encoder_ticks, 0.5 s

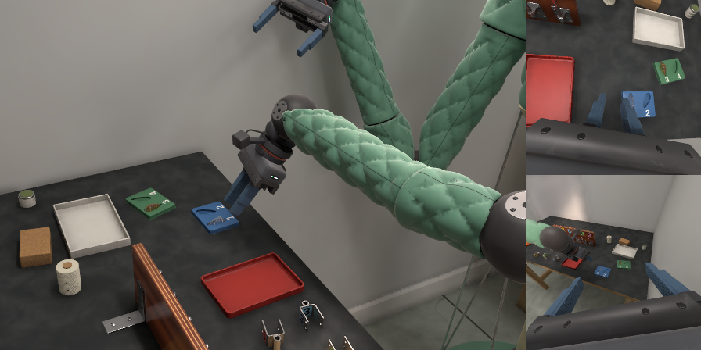R joints 17 1 37 138 50 -108 136, 604 -398 316, 80 42 -42, 54 -81 21, 110. L joints 71 17 -92 98 -141 78 85, 792 -136 90, 53 -7 -85, -4 -100 5, 27. Torso joints 795. Camera 1152 852 797, -33 -79 -52, -93 36 5
2246,2058,2472,3623,2622,820,3598,110,2860,2242,1002,3164,447,2936,3017,27,795

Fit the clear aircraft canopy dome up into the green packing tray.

2246,2057,2470,3625,2620,819,3599,110,2835,2132,985,3057,370,3037,3145,27,795
